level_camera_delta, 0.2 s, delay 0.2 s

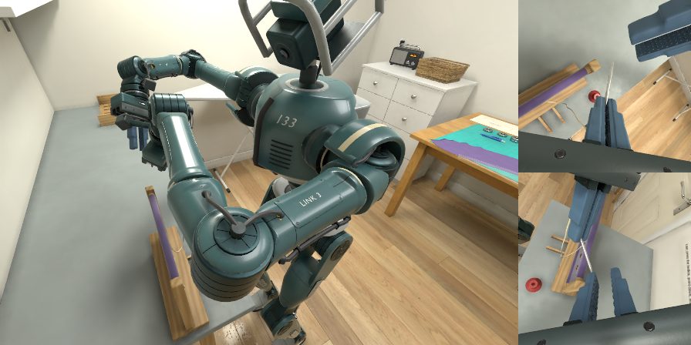R -302 333 547, 15 71 -69, -49 -56 -67, 17. L -232 365 509, -34 86 38, 30 -28 91, 2. Base. Camera 685, 2 60 80, 100 -3 0

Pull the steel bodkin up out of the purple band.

R486548440504465500500 L526560493489465501498 B500500500
